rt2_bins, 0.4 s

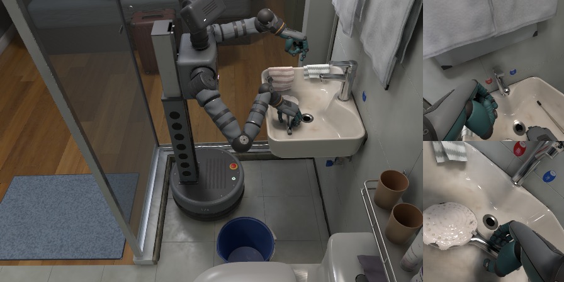R 424 -126 757, 1 5 -100, 100 -3 1, 41, tips 15 19 124, 21 75 125, 4 75 125, -12 76 122, -28 77 109. L 461 -46 1027, 20 -35 -92, -98 -4 -20, 0, tips 21 -44 81, 17 -53 123, 6 -43 75, -10 -40 66, -22 -39 59. Camera 200 -1310 1903, -8 68 -73, 100 3 -8

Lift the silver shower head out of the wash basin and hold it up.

0 128 128 128 128 128 128 236 129 144 127 129 111 122 128 120 128 128 114 126 131 111 124 128 128 128 128 128 128 255 128 128 128 128 128 128 128 128 128 128 128 128 128 128 128
